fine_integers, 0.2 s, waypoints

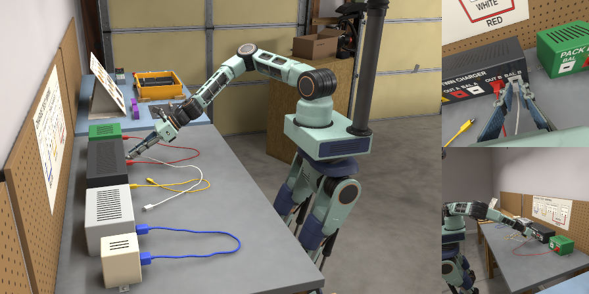R 687 -180 921, 83 0 -55, 0 -100 -1, 17. Base. Camera 765 1316 1590, -25 -88 -40, -96 27 0
68741,-18003,92072,-27623,28,-14830,1671,0,0,0

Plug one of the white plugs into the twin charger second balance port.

69339,-18114,92072,-27625,36,-14839,0,-1,0,-1
